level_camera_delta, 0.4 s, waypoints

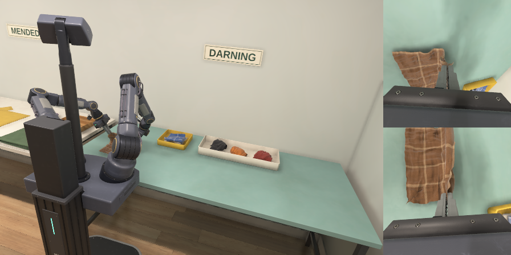R -305 748 1476, -35 88 32, 33 -20 92, 2. L -535 760 1578, 45 89 11, 35 -29 89, 2. Base. Camera 861, 3 40 92, 100 -8 0

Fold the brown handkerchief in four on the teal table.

R490507475516500495502 L493509478517500495502 B500500500
